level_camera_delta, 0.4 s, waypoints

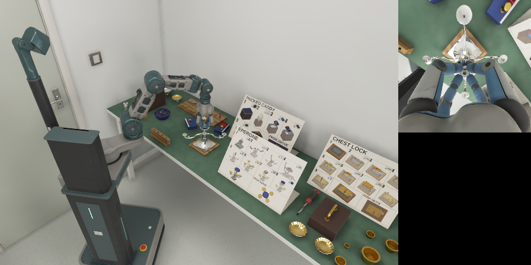R 35 1026 1395, 0 100 0, 71 0 -70, 19, tips 0 -18 157, 19 0 157, 0 19 157, -19 0 157. Base. Camera 2001, 0 62 79, 100 0 0

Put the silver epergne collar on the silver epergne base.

R500508501500500499485t500512494i482500491m500482491r518500491 B500500500
